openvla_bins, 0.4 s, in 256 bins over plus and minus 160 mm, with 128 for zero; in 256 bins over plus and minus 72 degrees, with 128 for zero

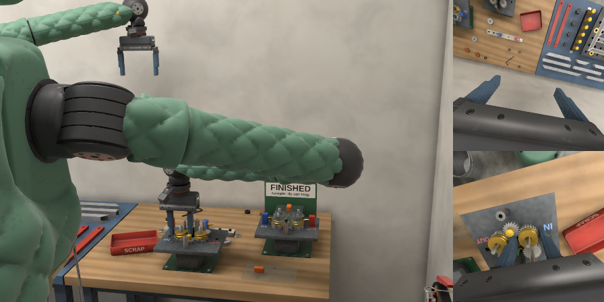R -136 240 1523, 2 97 25, -98 -3 20, 46. L -299 -271 1749, 2 97 25, -98 -3 19, 110. Base. Camera 718, -3 -97 -26

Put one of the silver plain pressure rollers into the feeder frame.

128 120 127 128 128 128 117 128 128 128 128 128 128 255 128 128 128
